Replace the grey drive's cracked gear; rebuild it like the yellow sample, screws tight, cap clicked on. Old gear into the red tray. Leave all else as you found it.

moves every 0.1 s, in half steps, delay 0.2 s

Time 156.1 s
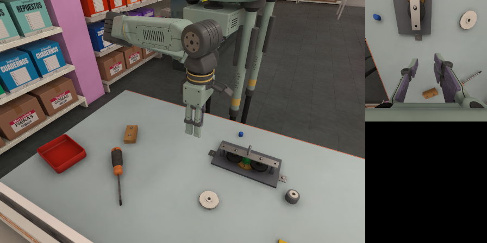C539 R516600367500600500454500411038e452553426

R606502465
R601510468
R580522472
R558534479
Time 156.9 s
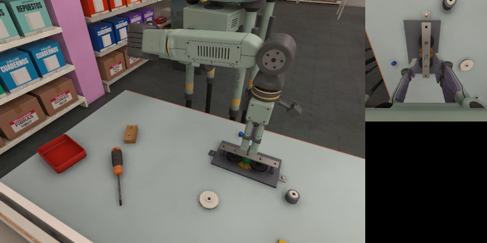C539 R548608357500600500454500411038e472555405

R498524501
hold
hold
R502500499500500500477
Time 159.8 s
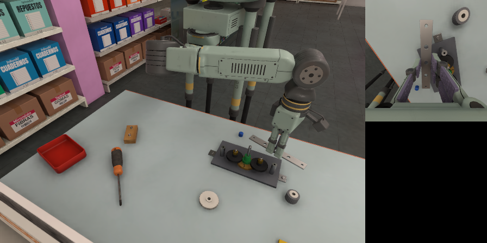C539 R569617359500600500427500432023e486563393

R500516500
R498512501
R498508501
R500504500
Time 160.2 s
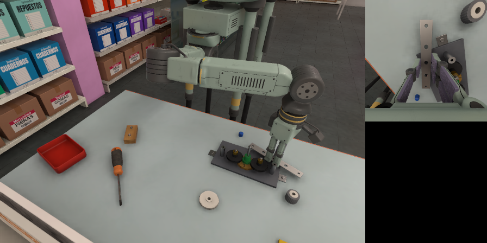C539 R570624359500600500426500432023e486565392

hold
hold
R500500500500500500515
hold
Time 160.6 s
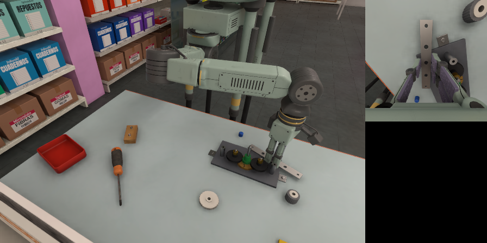C539 R570625360500600500426500432023e486565392

hold
hold
R500498500
R500484500
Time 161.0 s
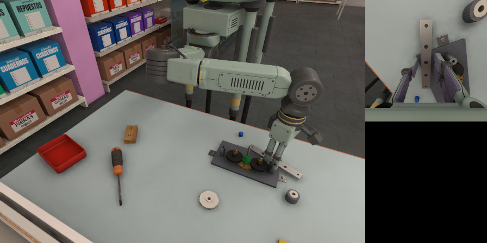C539 R570625360500600500426500432038e486565392

R500466500
R500448500
R498436501500500500493
R488428500500496500500
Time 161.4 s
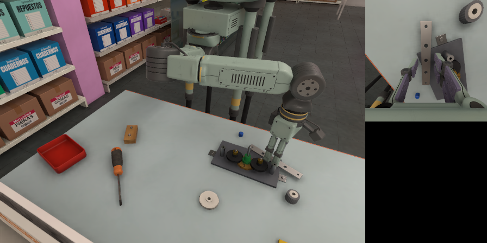C539 R570619360500600500426500432038e486562393

R477424501500492500500
R452438503500484500500
R433454503500478500500
R437476505500480500500
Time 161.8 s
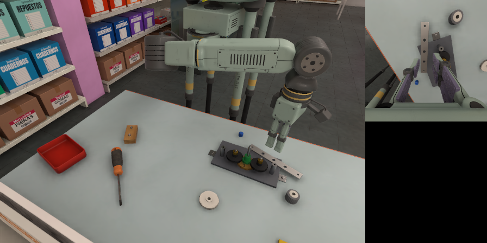C539 R565604360500600499431500428031e483556397

R452490503501484502500
R461498502501486502500
R458502501501486502500
R443514504500482500500
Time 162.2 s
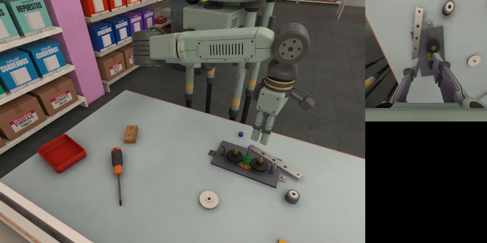C539 R554600360500600500441500420031e475557402

R431528504500478500500
R444550503500482500500
R465566501501488502500e466546510
R484566501
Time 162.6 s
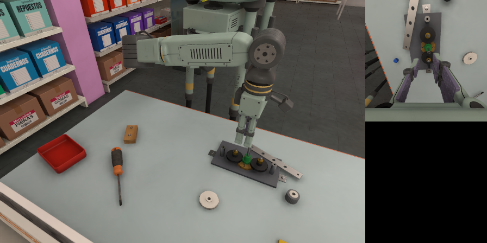C539 R541606361500600499452500412031e465562407

R494554502
R498540501500500500500
R501528502
R502514499
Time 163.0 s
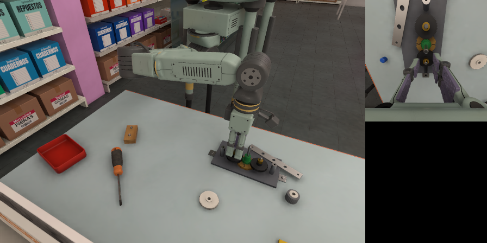C539 R539618361500600500454500411031e462569406

R502504499
hold
R500500500500500500480
hold
hold
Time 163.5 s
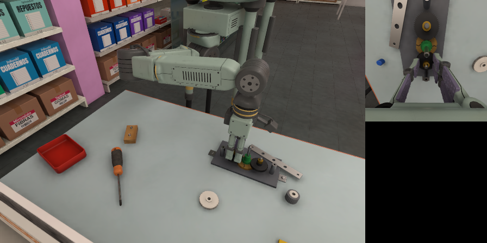C539 R540620361500600500454500411031e462570406

hold
hold
hold
hold
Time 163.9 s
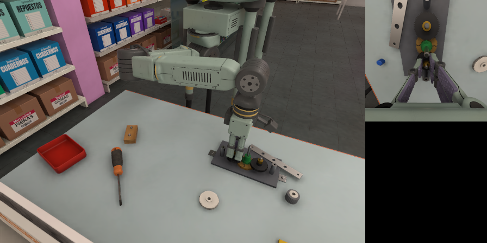C539 R540620361500600500454500411015e462570406

R500498500500500500495
R500500500500500500504
hold
hold
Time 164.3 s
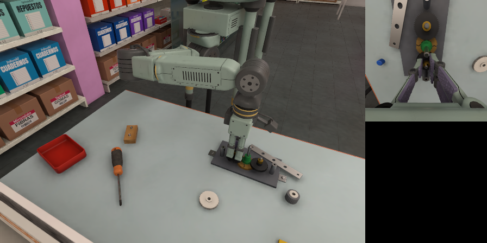C539 R540620361500600500454500411015e462570406

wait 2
R500490500
R500480500
R500464500
R500452500
R500446500
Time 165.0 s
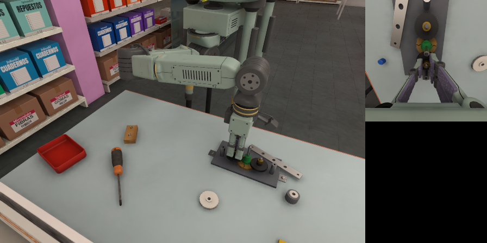C539 R540617361500600500454500411015e463568406

R497446499
R493458500
R486470500
R470486498
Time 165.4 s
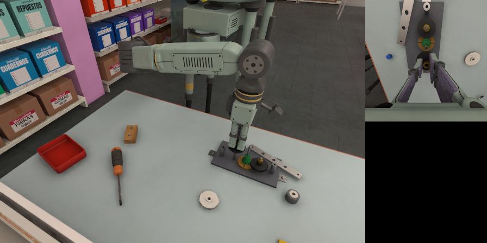C539 R539606361500600500454500411015e464563407

R456494498
R451502498
R451508498
R461510499
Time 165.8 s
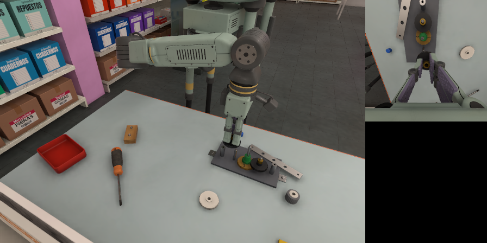C539 R532603361500600500454500411015e459563411

R471508500
R478506500
R477508498e488492518
R470514498e484482527
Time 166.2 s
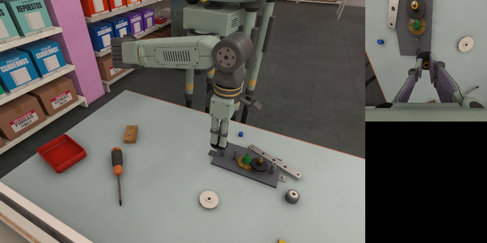C539 R525605361500600500454500411015e455565415

R460518497e479492530
R456524498e477510527
R458532498e476520522
R464538499
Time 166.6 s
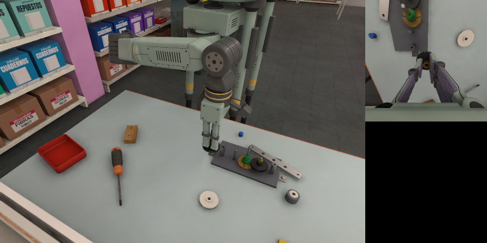C539 R518608360500600500454500411015e452564420

R471542500
R483542499
R490536499
R497526499
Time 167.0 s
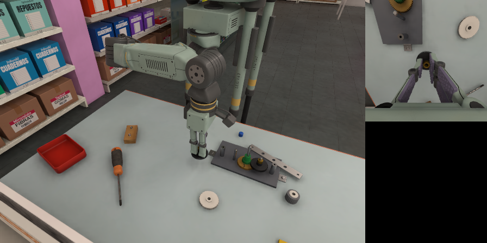C539 R511616360500600500454500411015e448569423

R500514500
R500508500
R500506500
hold
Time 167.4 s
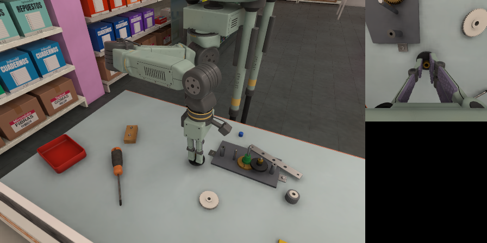C539 R511621360500600500454500411015e447570423

hold
hold
R500500500500500500515
hold
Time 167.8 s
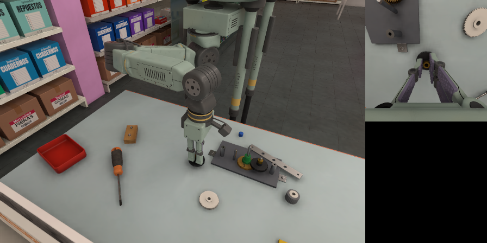C539 R510622360500600500454500411015e447571423

hold
hold
hold
hold
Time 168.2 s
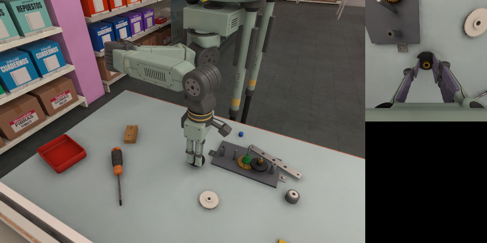C539 R510622360500600500454500411030e447571423

R500496500
R500490500
R500478500
R500466500
R511454498
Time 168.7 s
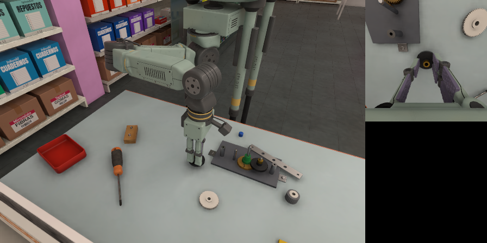C539 R510619360500600500454500411030e447570423

R527446497
R549446492
R575448487
R586460485
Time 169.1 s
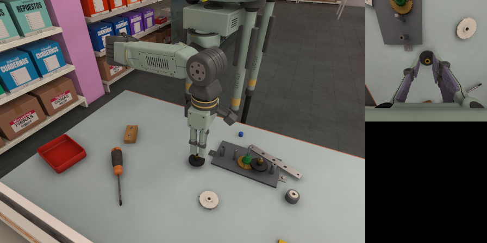C539 R516609359500600500454500411030e451564420

R581472488
R565480489
R545488492
R545492492
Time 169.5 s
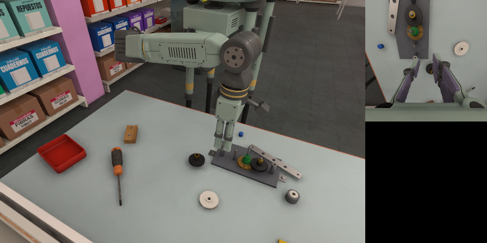C539 R532602356499600500454500411030e462558411

R563492490
R581500486
R588516486
R571538488
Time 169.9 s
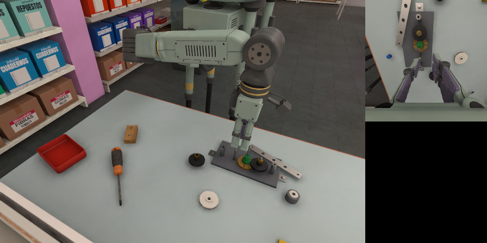C539 R545601354500600500454500411030e471556404

R548560493
R524568496
R511564498
R502546499
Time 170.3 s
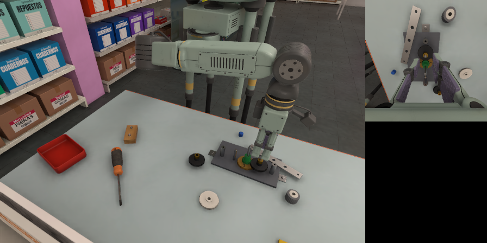C539 R556612353499600500454500411030e478560398

R500534500
R498520501
hold
hold
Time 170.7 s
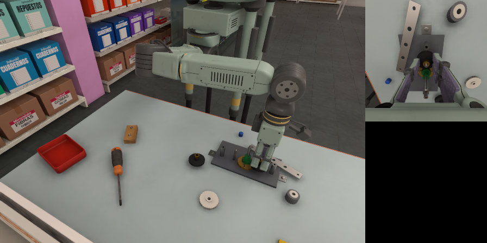C539 R556619353500600500454500411030e478564397

hold
R500500500500500500481
hold
hold
hold
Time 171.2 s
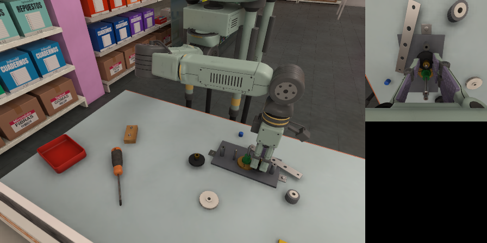C539 R556620353500600500454500411025e477564397

hold
hold
hold
R500500500500500500495
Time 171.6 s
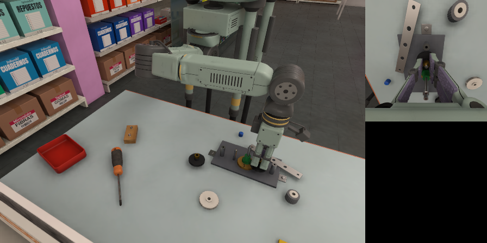C539 R556620353500600500454500411015e477564397

R500500500500500500504
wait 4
R500490500
R500480500
R500464500
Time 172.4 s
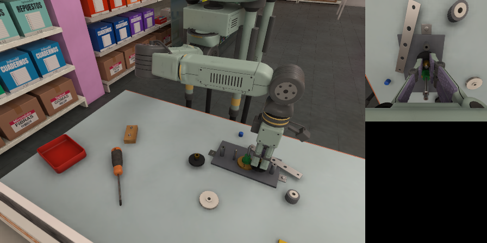C539 R556620353500600500454500411015e477564397

R500452500
R500444500
R499446498
R498458494
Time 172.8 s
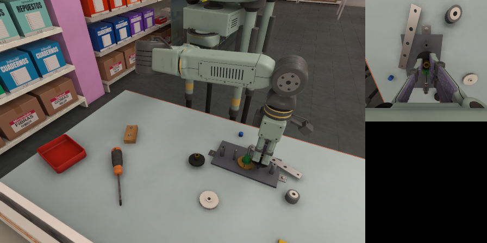C539 R556612353500600500454500411015e478559398

R496474486
R491486475
R486494464
R483502456
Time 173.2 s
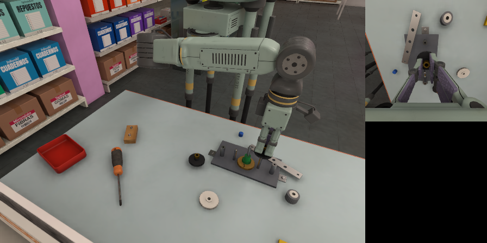C539 R555604351500600500454500411015e480557398

R483508456
R486510467
R489508476
R493506481
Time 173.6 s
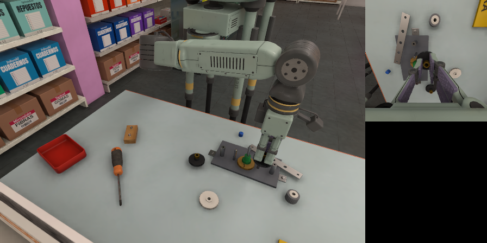C539 R552604342500600500454500411015e482559397

R491508479
R490514473
R486518464
R485526462
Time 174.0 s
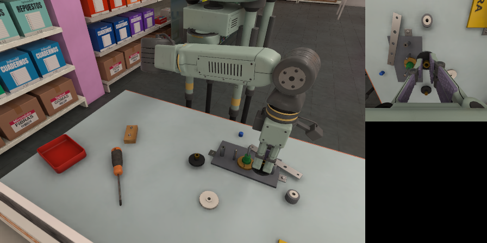C539 R550606338500600500454500411015e483560396

R485532462
R487538468
R492540477
R493540485
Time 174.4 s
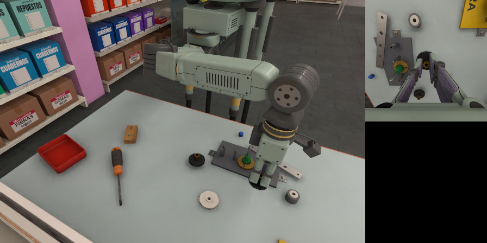C539 R547612330500600500454500411015e485564393

R497536492
R499524498
R500514500
R500508500
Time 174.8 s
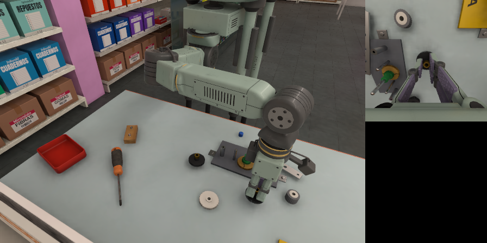C539 R546620327500600500454500411015e484568392

R500506500
R500504500
hold
hold
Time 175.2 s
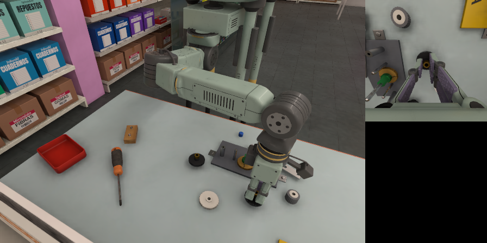C539 R546621327500600500454500411015e484568392

R500500500500500500515
hold
hold
hold
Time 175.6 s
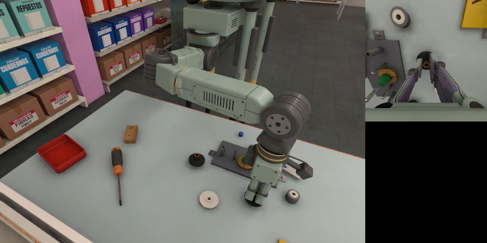C539 R546621327500600500454500411021e484568392

hold
hold
R500498500
R500492500
R500484500
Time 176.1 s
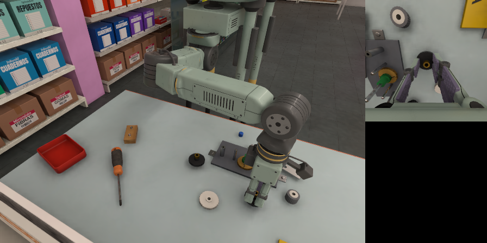C539 R546621327500600500454500411030e484568392

R500472500
R499460503500500500533
R501440513
R502422529
